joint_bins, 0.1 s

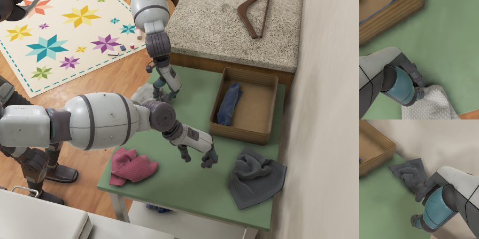R joints 137 39 -124 88 -107 41 -124, 901 -210 121, 0 0 -100, 100 9 0, 34, tips 21 31 153, 30 85 154, 6 85 154. L joints 123 41 -110 104 80 -70 71, 678 115 36, -48 -4 -87, -87 -8 49, 2, tips 19 -47 152, 31 -68 153, 6 -71 153. Torso joints 407. Camera 1004 -855 1079, -16 63 -76, 97 23 -1

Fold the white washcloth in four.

128 128 128 128 128 128 128 72 128 128 128 128 128 128 128 128 128 129 128 127 129 128 127 136 0 128 128 128 128 128 128 128 128 128 127
